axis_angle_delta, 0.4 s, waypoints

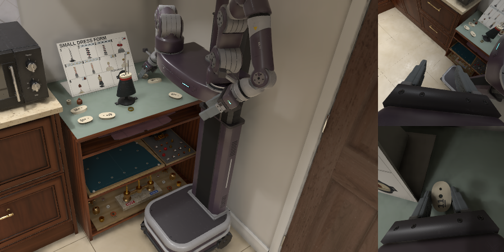R -93 -681 818, 22 -49 -84, -92 -39 -2, 48. L 251 331 1234, 42 -58 -70, -82 -58 -1, 69. Base. Camera 941 1085 1884, -52 -63 -58, -80 59 7

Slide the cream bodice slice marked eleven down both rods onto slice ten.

right position: 0.5 0.9 8.3; rotation: 0.52 -0.04 -0.85 13.4; gripper: 3.8
left position: 0.0 0.0 0.0
base: 0.0 0.0 0.0
